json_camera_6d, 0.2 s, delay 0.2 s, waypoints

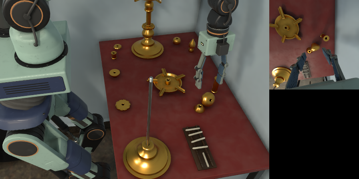R 263 -33 924, 4 79 61, 96 -20 20, 69. Base. Camera 1466, 0 -70 -71
{"arm": {"position": [0.263, -0.033, 0.924], "rotation": [-0.280, -0.580, 0.765, 0.959, -0.202, 0.198], "gripper": 0.069}, "base": [0.000, 0.000, 0.000]}

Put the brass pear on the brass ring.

{"arm": {"position": [0.269, -0.011, 0.933], "rotation": [-0.404, -0.384, 0.830, 0.905, -0.304, 0.299], "gripper": 0.069}, "base": [0.000, 0.000, 0.000]}
